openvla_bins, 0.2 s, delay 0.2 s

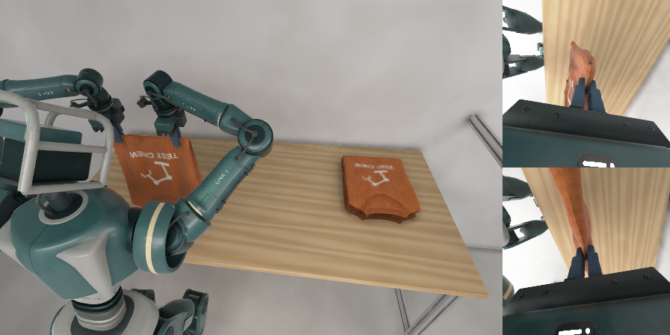R -237 -84 913, 4 65 76, 15 -76 64, 8. L -436 -99 942, 5 65 76, 17 -76 63, 7. Base. Camera 1751, -4 -74 -67

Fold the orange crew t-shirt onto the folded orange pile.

128 128 128 128 128 128 10 128 128 128 128 128 128 11 129 109 128
